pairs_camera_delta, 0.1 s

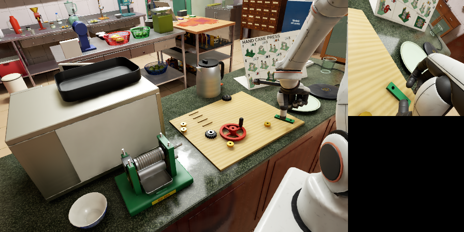R 511 -6 965, 18 86 47, 58 -48 65, 18, tips 24 39 155, 24 95 156, 9 62 106, -14 57 94, -30 56 85. Base. Camera 626, -9 -82 -56

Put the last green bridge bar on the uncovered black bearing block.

position x=+7 y=+5 z=+6 rotation rx=+2.2 ry=+5.8 rz=+1.8 grip=+1 thumb thumb_x=+0 thumb_y=+0 thumb_z=+0 index index_x=+0 index_y=+0 index_z=+0 middle middle_x=+0 middle_y=+0 middle_z=+0 ring ring_x=+0 ring_y=-1 ring_z=+0 little little_x=+0 little_y=+0 little_z=+0 | base forward=+0 left=+0 turn_left=+0.0
